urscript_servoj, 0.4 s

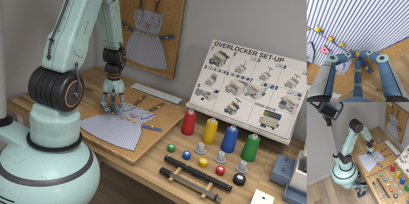R joints -8 18 135 -3 19 -86, 309 50 35, -1 0 -100, -12 99 0, 18, tips 0 -17 147, 15 8 147, -15 9 147. Torso joints 262. Base. Camera -525 -574 668, 78 40 -49, 50 -86 9
servoj([-0.1462, 0.3123, 2.3637, -0.0596, 0.3264, -1.4940])
rq_move(222)
set_thumb([0.000, -0.017, 0.147])
set_index([0.015, 0.008, 0.147])
set_middle([-0.015, 0.009, 0.147])
set_torso([0.262])
set_base([0.000, 0.000, 0.0000])

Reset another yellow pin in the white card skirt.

servoj([-0.1455, 0.3422, 2.3624, -0.0641, 0.2975, -1.4636])
set_thumb([0.000, -0.017, 0.146])
set_index([0.015, 0.008, 0.146])
set_middle([-0.014, 0.009, 0.147])
